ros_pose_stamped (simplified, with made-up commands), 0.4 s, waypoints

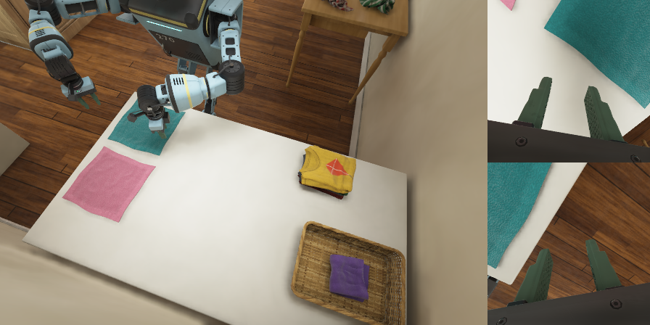R 547 -204 122, -5 1 -100, 74 -67 -4, 40. L 564 163 127, -4 -2 -100, -89 -45 4, 39. Base. Camera 1007 645 969, -45 -12 -88, -34 94 5
right_pose: {position: {x: 0.5474, y: -0.2043, z: 0.1224}, orientation: {x: -0.913, y: -0.407, z: 0.020, w: 0.015}}
right_gripper: {position: 0.0399}
left_pose: {position: {x: 0.5637, y: 0.1633, z: 0.1265}, orientation: {x: 0.851, y: -0.525, z: -0.012, w: 0.018}}
left_gripper: {position: 0.0394}
base: {forward: 0.0000, left: 0.0000, turn_left: 0.000}

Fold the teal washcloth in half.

right_pose: {position: {x: 0.5997, y: -0.1399, z: 0.0909}, orientation: {x: -0.788, y: -0.614, z: 0.025, w: 0.021}}
left_pose: {position: {x: 0.6033, y: 0.1389, z: 0.0919}, orientation: {x: 0.767, y: -0.641, z: -0.017, w: 0.023}}
base: {forward: 0.0001, left: 0.0001, turn_left: 0.000}
